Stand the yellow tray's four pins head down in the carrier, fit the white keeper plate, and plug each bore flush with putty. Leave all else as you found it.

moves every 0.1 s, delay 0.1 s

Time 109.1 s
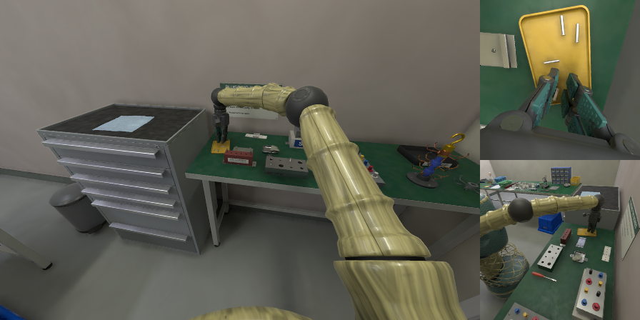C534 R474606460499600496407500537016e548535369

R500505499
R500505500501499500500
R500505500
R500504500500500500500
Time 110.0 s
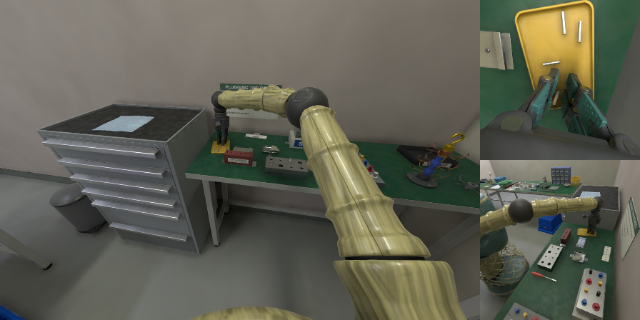C534 R474609460499600497407500537006e549535369

hold
hold
hold
R500492499500498500500
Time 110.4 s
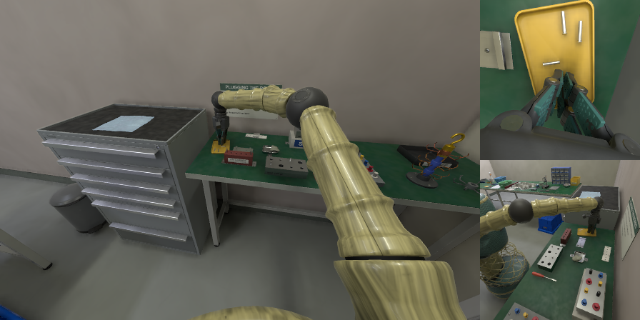C534 R474609460499600497407500537004e549535369

R500482499502495499500
R501475498506486498500
R501473496511477496500e514477491
R503473494513471494500
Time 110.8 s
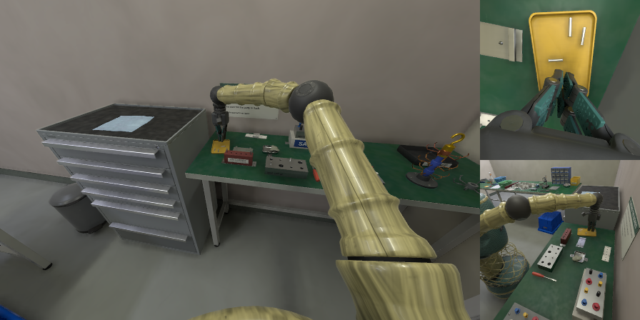C534 R475600459502600506401501517004e552528366

R505474492513469493500
R506474489513469491500
R507476486513469489500e523471483
R509478484513469488500e524472482
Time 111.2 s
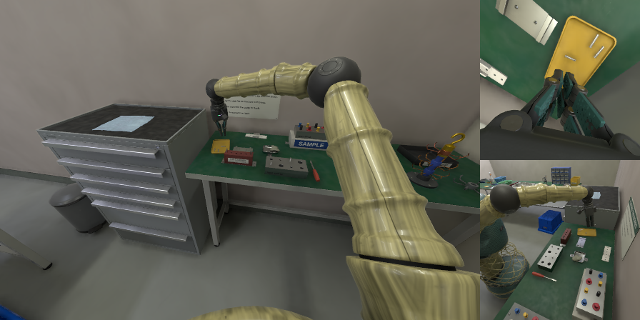C534 R477589455507595529405515472004e561515359

R510481483512470486500e522473481
R510482481512471484500e520473480
R510484479512472482500e518473479
R512486477511473481500e516474478
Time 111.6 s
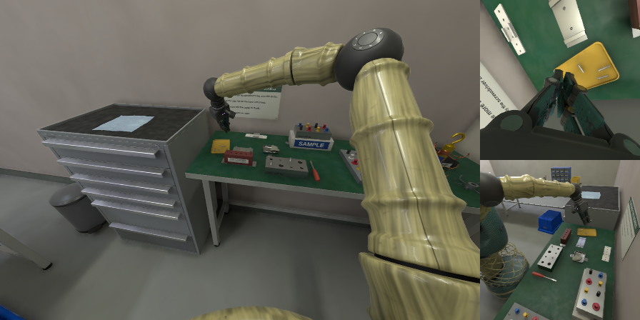C534 R482581447511585551433544440004e571503351

R512488477511474480500e514475478
R512490476511475478500e511475477
R513491476510476477500e508476477
R513493476510478475500e504477477
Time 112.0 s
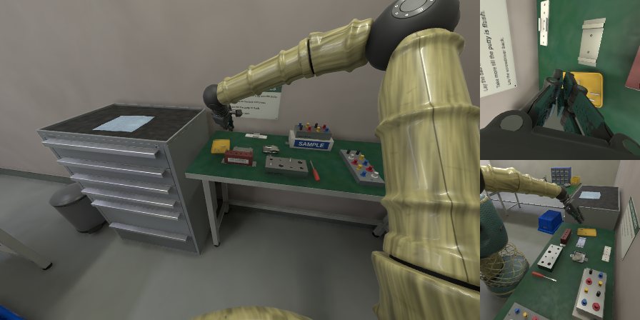C534 R487576437513571569477570432004e576492341

R513495476510479474500e500477477
R512497476510480473500e495478478
R512498476510481472500e491479479
R511501477509483470500e484480481
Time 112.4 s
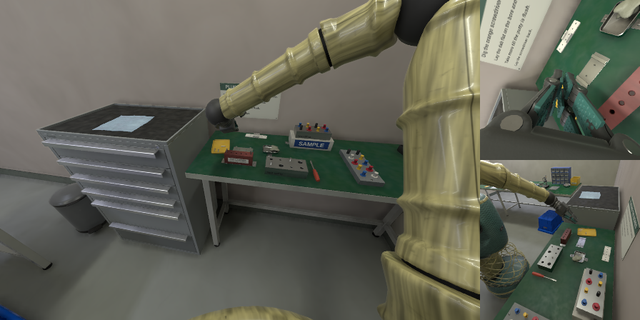C534 R493575426514552584528579446004e575482331

R510502479509485469500e478481482
R510504481509487469500e472483483
R509505482509488468500e466485485
R508507484509490467500e458487488
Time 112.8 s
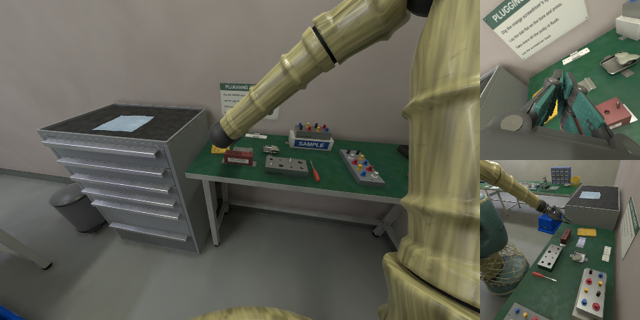C534 R497576418516532593572561467004e564474323

R507509487509492467500e450491490
R505511489509494467500e443496493
R504512492509495467500e439502496
R503514494508497471500e442507500
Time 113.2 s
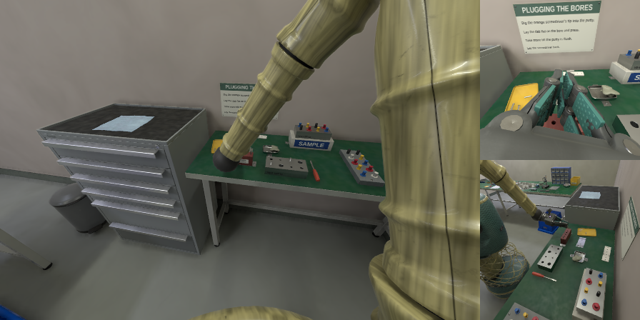C534 R500581413516510598596521482004e541473320

R502515496506498476500e450512503
R501516498503500486500
R500515499
R500510500500500500500
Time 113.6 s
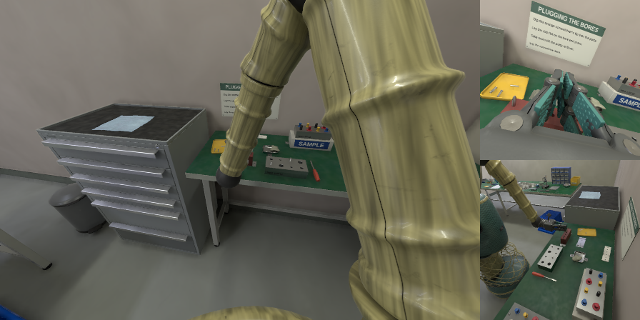C534 R500588412516500599599500484004e526477322

hold
hold
hold
R494500500
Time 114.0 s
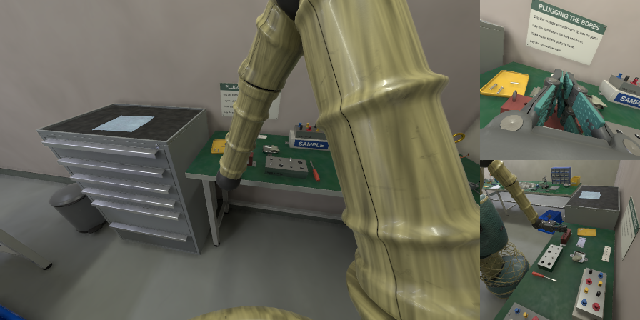C534 R500589412516500599599500484004e525478323

R488500501
R484500501
R483500501e491504501
R483501502e492504502
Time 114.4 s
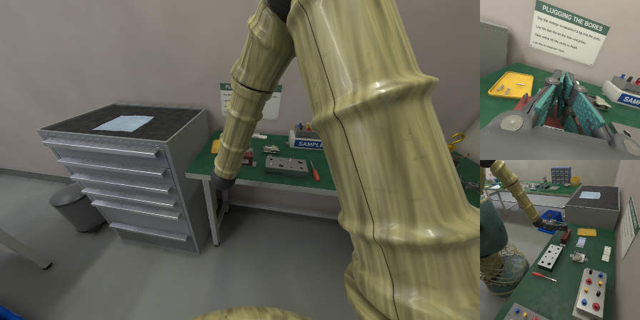C534 R494589412516500599599500484004e522479322

R484501502e491504502
R489503501e492505502
R494505500e494505503
Re497504503
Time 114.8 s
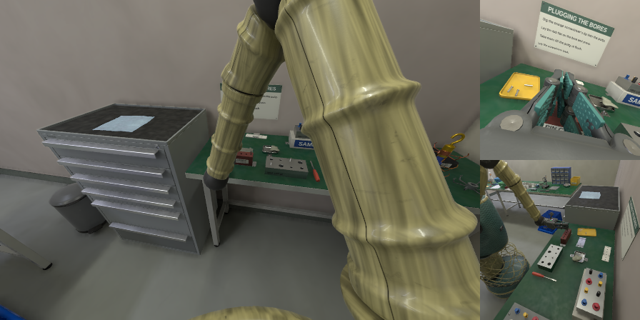C534 R489590412516500599599500484004e518481323

hold
hold
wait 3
R500500500
R500501500
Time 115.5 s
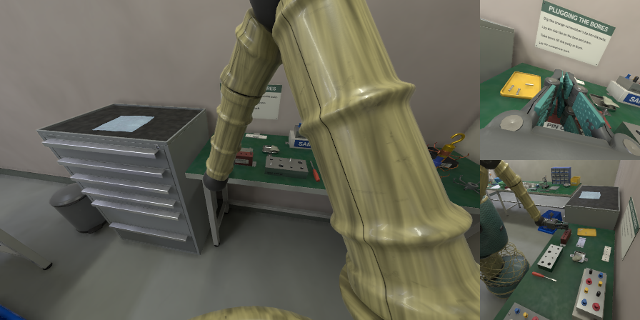C534 R489591412516500599599500484004e518481324

R500502500
R499502499
R499502499
R500502500
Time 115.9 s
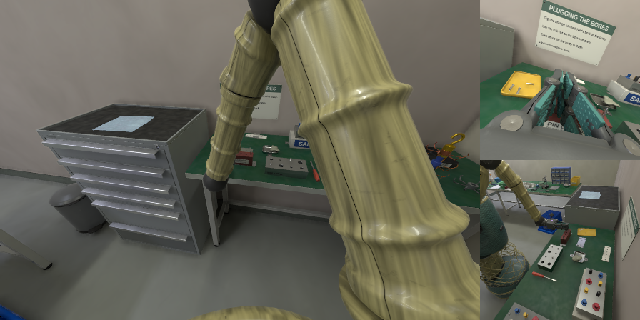C534 R489591412516500599599500484004e518482324

R500503500
R500504500500501500500
R500504501
R500503500
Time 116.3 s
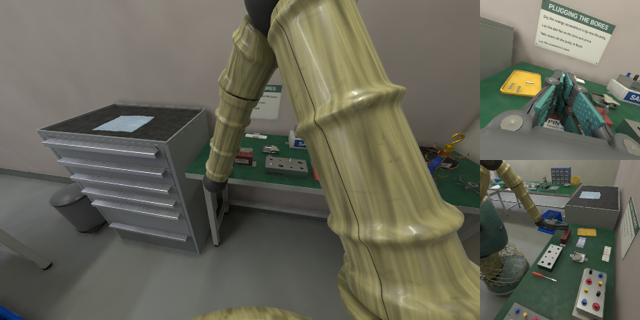C534 R489593412517500599599500483004e517483325

R500504500500499500510
R500503500500500500504
R500501500500500500500
hold
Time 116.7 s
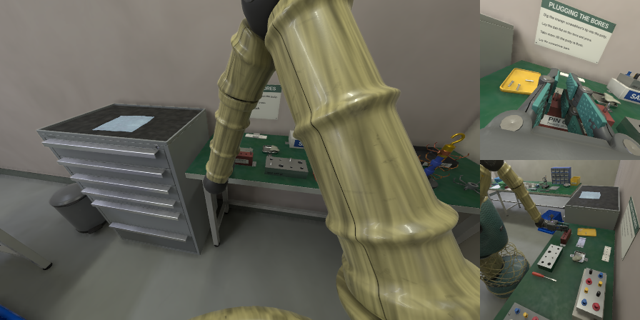C534 R489594412516500599599500484010e516484325

hold
hold
hold
hold
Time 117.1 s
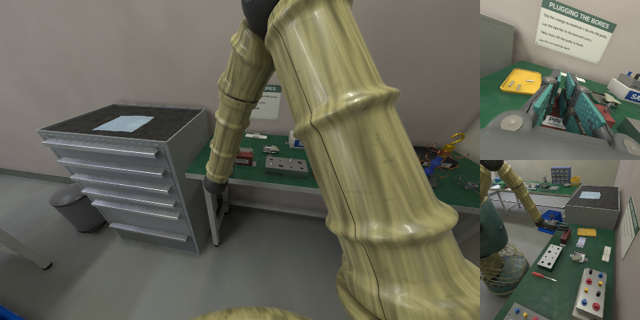C534 R489594412516500599599500484010e516484325

R499492496
R498484494498500502500e514487489
R497478497491501510500e539479488
R497477504485503518516e559475488
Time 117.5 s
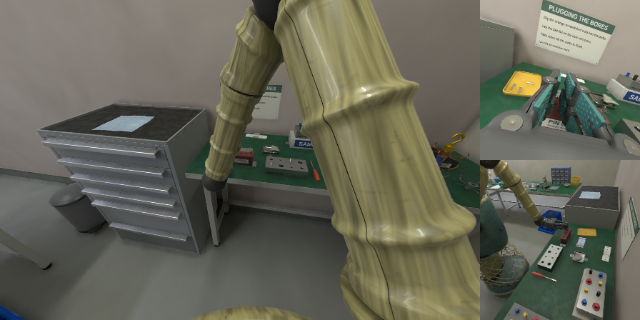C534 R489588411517507598598505483010e524478322

R495478512481504523500e566480492
R491480518478505525500e565488498
R488483524477507525500e557498505
R487489528478509524500e545508514
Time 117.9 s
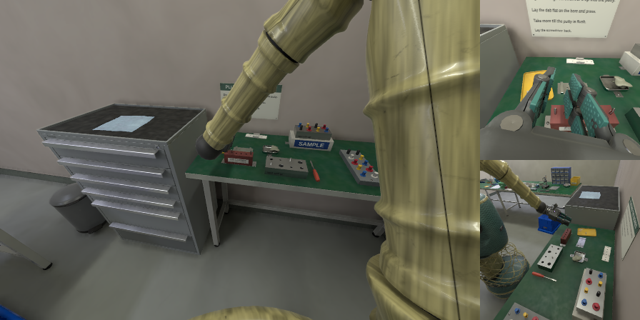C534 R485579418516543589590531469026e550473322

R485495531478510523500e534517523
R484499534477512522500e527525531
R484505535477514521500e519534538
R485511534477516519500e512541542
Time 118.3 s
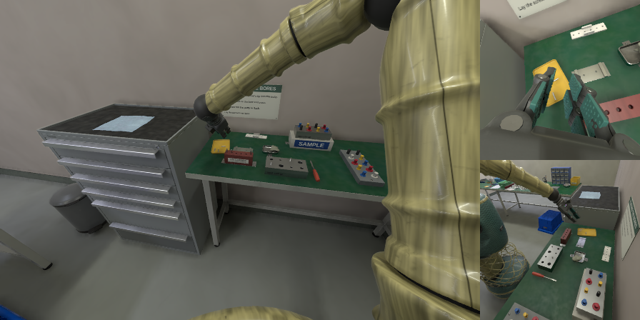C534 R478579432511575566568542441026e561483334

R485517532477517518500e504545544
R486523530477518516500e496548542
R488529526477519514500e489550540
R489534521476520512500e486552537
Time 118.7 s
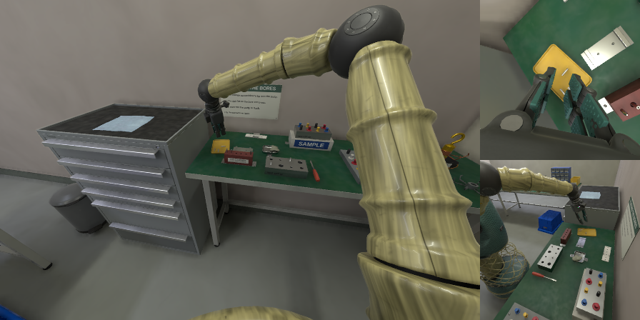C534 R472588445504595532539528412026e559504353

R492536515478518509500e485549531
R494535509481516507500
R496527504486512505500
R499518502491508503500
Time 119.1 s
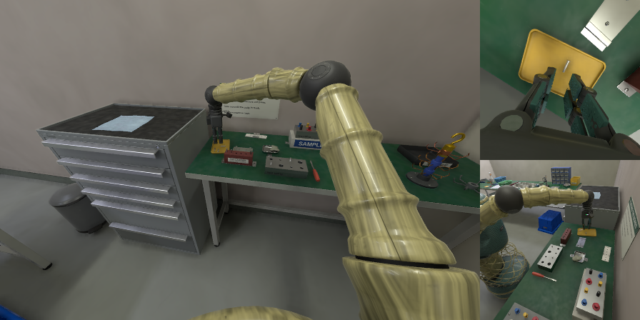C534 R470603450497600503514503401026e553523364

R500508500496504501500
hold
hold
hold
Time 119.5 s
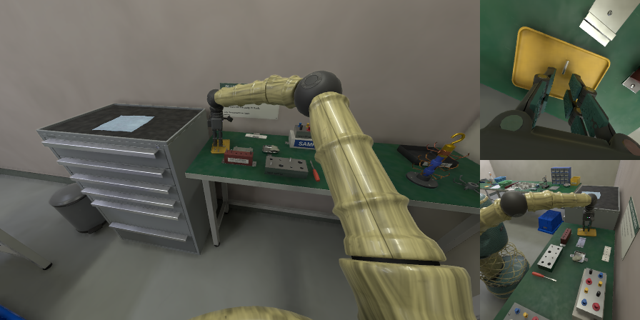C534 R470605450496600499510500401026e552525365

R500500500500500500486
R500502500
R500503500
R500504501
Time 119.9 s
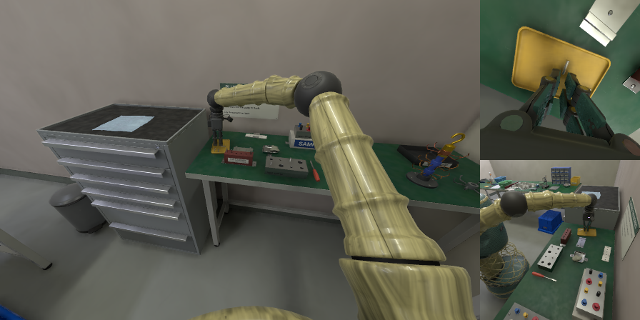C534 R470606450496600499510500401012e552525365

R499505501
R499506500
R500506499
R500505499
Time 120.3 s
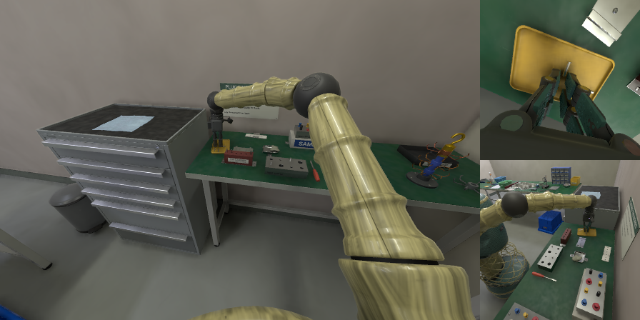C534 R470608451496600499510500401012e552526365

hold
hold
R500500500500500500488
hold
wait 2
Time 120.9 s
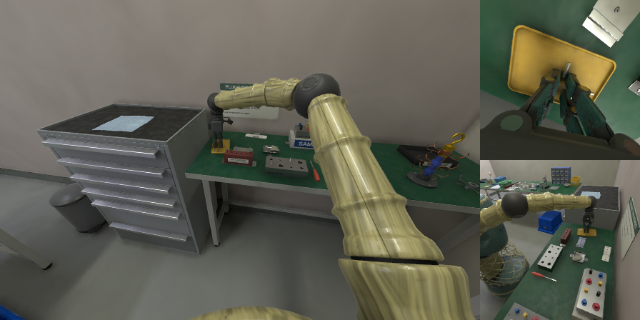C534 R470609451496600499510500401012e552527366

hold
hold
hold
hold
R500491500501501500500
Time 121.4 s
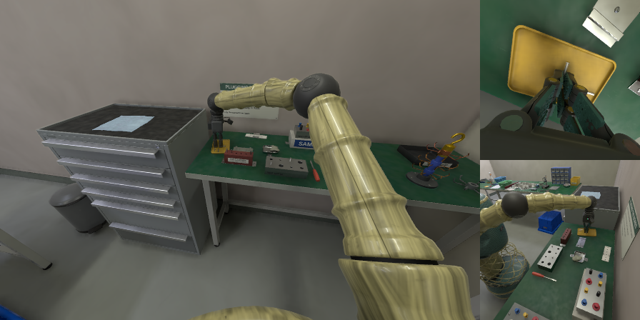C534 R470609451496600499510500401004e552527366

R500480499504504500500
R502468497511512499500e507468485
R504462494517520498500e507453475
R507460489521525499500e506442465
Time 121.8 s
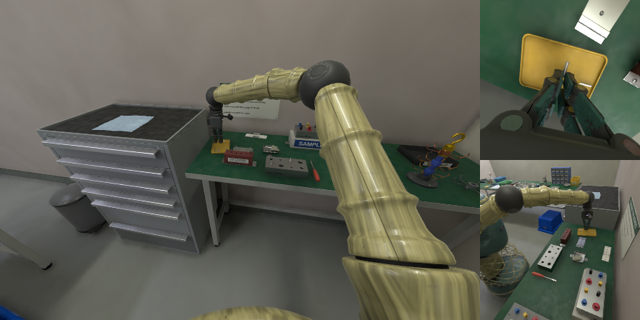C534 R470599450498599511497511401006e554519362

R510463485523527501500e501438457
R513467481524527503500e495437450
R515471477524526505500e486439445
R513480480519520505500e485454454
